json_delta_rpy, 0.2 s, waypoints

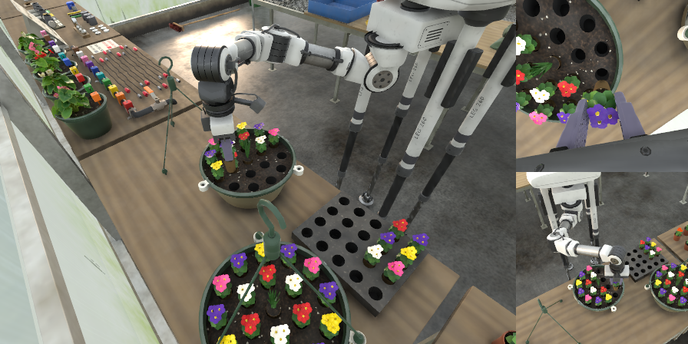R 803 131 1101, -1 -1 -100, 26 97 -1, 33. Base. Camera 910 635 1557, -23 -64 -73, -92 39 -5

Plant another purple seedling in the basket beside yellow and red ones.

{"arm": {"position": {"x": 0.0, "y": 0.0, "z": -14.0}}, "base": {"forward": -0.1, "left": 0.0, "turn_left": 0.0}}
